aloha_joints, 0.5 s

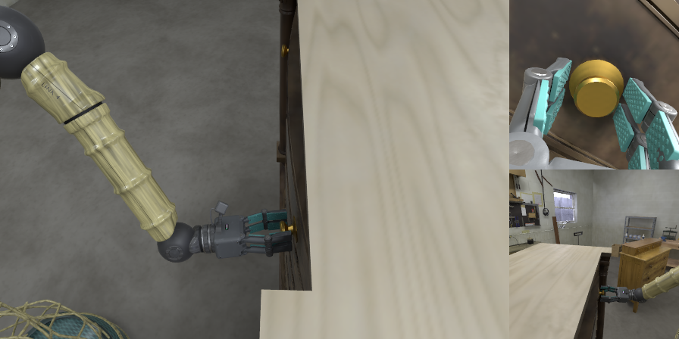R joints 114 3 -43 119 -150 -69 11, 598 -760 82, 51 -86 1, -81 -48 35, 57. Torso joints 763. Camera 288 -891 772, 51 30 -81, 43 -90 -6
[1.984, 0.061, -0.752, 2.085, -2.616, -1.202, 0.193, 0.51, 0.763]

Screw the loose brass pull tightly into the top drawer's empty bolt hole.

[1.877, -0.043, -0.848, 2.082, -2.579, -1.114, -0.074, 0.51, 0.762]
